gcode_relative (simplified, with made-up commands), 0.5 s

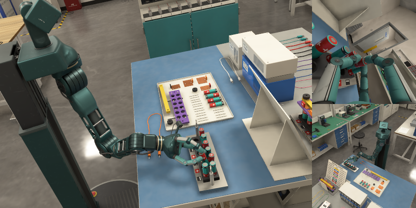R 457 -418 105, 68 -74 0, -64 -58 50, 15, tips 0 -17 152, 10 6 150, -17 10 151. Base. Camera 202 -1139 880, 15 81 -57, 94 -29 -18

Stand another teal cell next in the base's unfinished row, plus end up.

G91 G1 X0.5 Y-0.4 Z-0.8 A0.0 B0.0 C0.0 S0.6
M100 (thumb) 0.0 1.0 -0.1
